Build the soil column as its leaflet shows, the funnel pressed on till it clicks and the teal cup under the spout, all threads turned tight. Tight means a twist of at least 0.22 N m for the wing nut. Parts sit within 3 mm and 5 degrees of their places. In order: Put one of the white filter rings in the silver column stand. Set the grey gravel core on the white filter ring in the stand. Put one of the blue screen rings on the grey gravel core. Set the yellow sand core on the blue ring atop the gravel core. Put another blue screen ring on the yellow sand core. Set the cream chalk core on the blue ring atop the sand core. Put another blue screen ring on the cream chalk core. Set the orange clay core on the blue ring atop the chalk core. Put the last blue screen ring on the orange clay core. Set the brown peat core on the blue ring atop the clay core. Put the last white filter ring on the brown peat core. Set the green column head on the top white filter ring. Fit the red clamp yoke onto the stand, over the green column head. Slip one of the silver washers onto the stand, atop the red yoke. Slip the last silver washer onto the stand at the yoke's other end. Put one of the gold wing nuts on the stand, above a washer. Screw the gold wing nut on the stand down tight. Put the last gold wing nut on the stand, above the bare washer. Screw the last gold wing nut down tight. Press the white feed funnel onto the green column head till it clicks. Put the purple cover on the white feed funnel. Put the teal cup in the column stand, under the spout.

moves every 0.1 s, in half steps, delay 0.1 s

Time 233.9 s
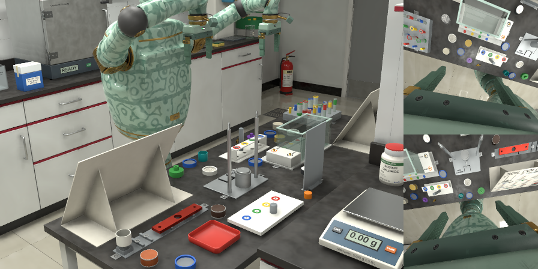C520 R494586675500600500438500421110e444543623 L571597754500600500439500421110e547555822

hold
R500500502
R501500506504502500500
R505500513512506499500e496504496
R508502521520512500500e498506496 L498498500
R511500529528518501500e497510492
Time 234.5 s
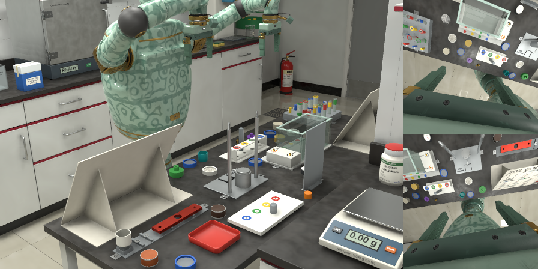C520 R495586677500600505436504423110e444544623 L571597754500600500439500421110e547555822

R516498540536522502500e497514490
R521490549546528505500e497516490
R528482555553536508500e497520488
R536468558561546511500e498524486
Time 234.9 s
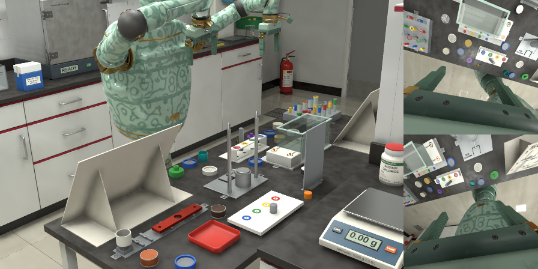C520 R499585686501594533423522440110e444547621 L571597754500600500439500421110e547555822

R546452557571554514500e494526483
R559436549578560521500e494528483
R575420532584566527500e494530483
R589408510591572534500e490534481
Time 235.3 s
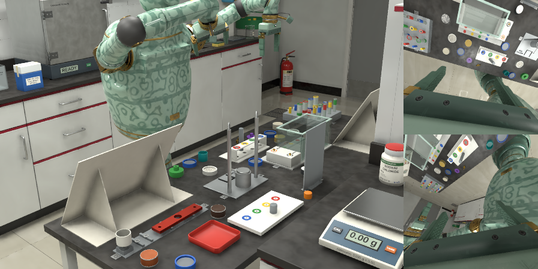C520 R509574697512567574405528490110e443552618 L571597754500600500439500421110e547555822

R603402479596576541500e490536481
R613406444599578547500e488532483
R621416409601578549500e486534482
R620434374603576552500e488532485
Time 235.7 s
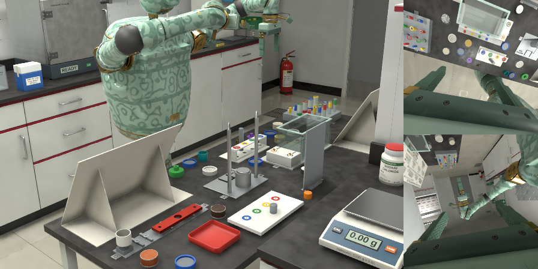C520 R532554691545517588414482548110e441559615 L571597754500600500439500421110e547555822

R613460347605574554500
R599488328603572554500
R580518320599568549500
R560544319594564545500
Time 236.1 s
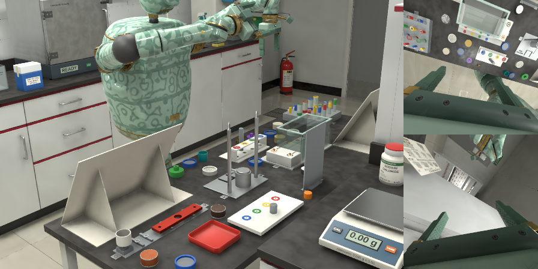C520 R555547659584489554462418542110e439565612 L571597754500600500439500421110e547555822

R541562331588560542500
R523574348578554537500
R508578370569548532500e491522493
R498576393557542528500e490516495
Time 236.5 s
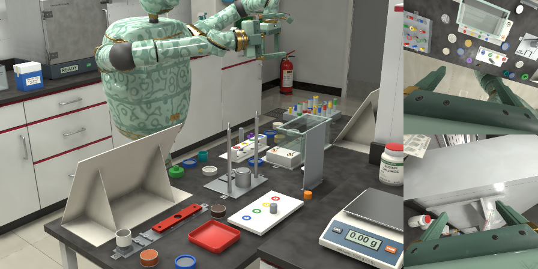C520 R563561624599497511498400492110e436570610 L571597754500600500439500421110e547555822

R491564415546534523500e496514496
R489552438534526516500e494508497
R490538461523518511500e498508498
R494514481511510505500
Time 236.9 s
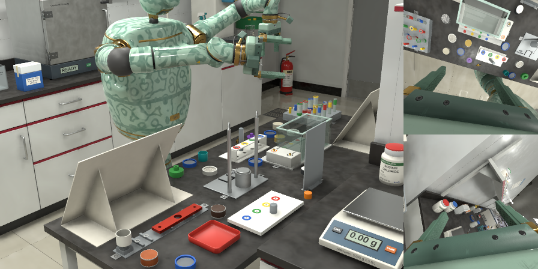C520 R562574608599512490507409460110e435571610 L571597754500600500439500421110e547554822

hold
R500498500
hold
hold
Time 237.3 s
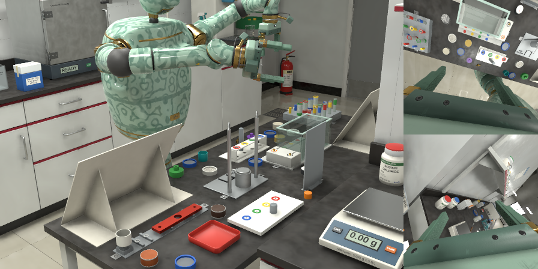C520 R562575606598514488507410457110e435572610 L571597754500600500439500421110e547555822

hold
hold
R498498502
R498496502
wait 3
R498504498504504502500
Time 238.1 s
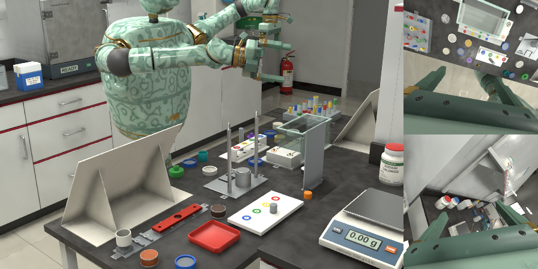C520 R562575607598514488507410457110e435572610 L571597754500600500439500421110e547555822

R492522483513510507500
R482548466529520513500
R468578446546532521500
R450606438561544531500
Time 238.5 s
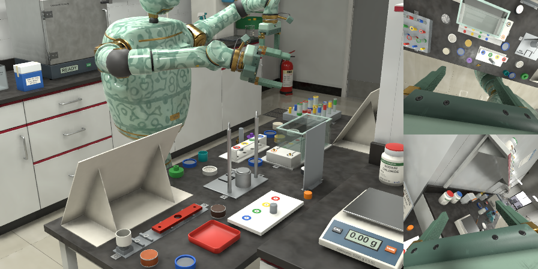C520 R559582602595523480508418443110e435572609 L571597754500600500439500421110e547555822

R428630438570554538500
R407648450576562543500
R385656467577568547500
R367648487575570552500
